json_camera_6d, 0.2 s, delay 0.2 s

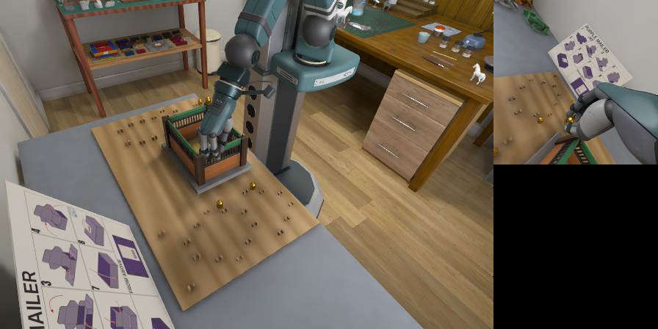R -73 -32 707, -6 71 70, -55 56 -62, 9, tips 15 33 124, 24 56 126, 7 58 125. Base. Camera 653, 6 -71 -70
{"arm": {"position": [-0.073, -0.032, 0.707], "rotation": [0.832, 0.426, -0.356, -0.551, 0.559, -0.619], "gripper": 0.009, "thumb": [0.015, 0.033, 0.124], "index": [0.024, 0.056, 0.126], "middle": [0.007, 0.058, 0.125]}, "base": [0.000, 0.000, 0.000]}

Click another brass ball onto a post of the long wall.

{"arm": {"position": [-0.123, -0.054, 0.721], "rotation": [0.777, 0.482, -0.405, -0.625, 0.515, -0.586], "gripper": 0.000, "thumb": [0.017, 0.044, 0.121], "index": [0.023, 0.050, 0.124], "middle": [0.006, 0.053, 0.123]}, "base": [0.000, 0.000, 0.000]}
